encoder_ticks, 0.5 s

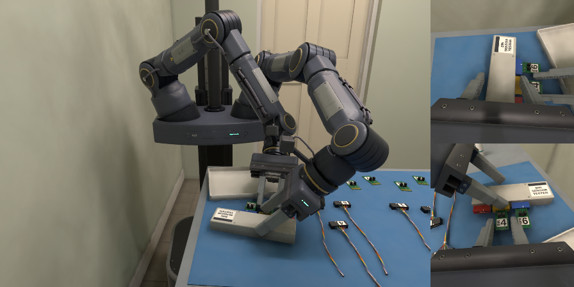R joints -48 81 -8 78 90 -54 135, 568 104 19, 78 -27 -56, -33 -95 0, 30. L joints 3 81 -2 28 22 86 65, 641 79 34, -22 -63 -74, -95 32 0, 65. Torso joints 515. Camera 1121 -28 374, -94 2 -35, 3 100 -3
1502,2972,1953,2932,3074,1438,3588,30,2082,2972,2020,2370,2293,3021,2792,65,515

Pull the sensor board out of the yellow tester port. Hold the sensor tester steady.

1503,2972,1954,2930,3075,1438,3585,0,2082,2975,2021,2364,2292,3027,2790,28,515
